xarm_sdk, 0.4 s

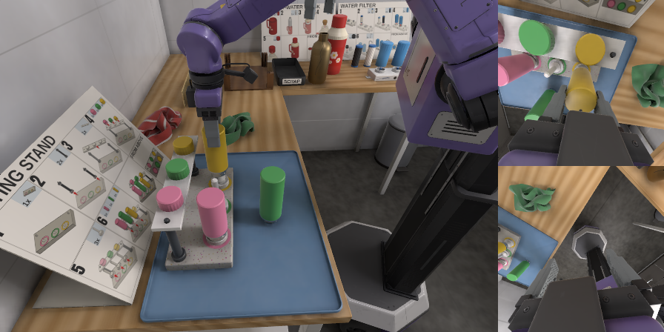R 395 -117 380, 0 0 -100, -41 -91 0, 94. L 558 288 191, 0 0 -100, 36 -93 0, 53. Camera 317 741 529, 25 -71 -66, -95 -32 -1
right.set_servo_cartesian([394.6, -116.9, 379.9, -179.8, -0.1, -23.9])
right.set_gripper_position(850)
left.set_servo_cartesian([558.3, 287.7, 190.6, -180.0, 0.1, 21.0])
left.set_gripper_position(479)

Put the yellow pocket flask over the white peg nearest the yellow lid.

right.set_servo_cartesian([394.3, -117.1, 380.0, -179.8, -0.1, -23.9])
left.set_servo_cartesian([557.4, 287.1, 163.0, -180.0, -0.2, 21.0])
left.set_gripper_position(386)
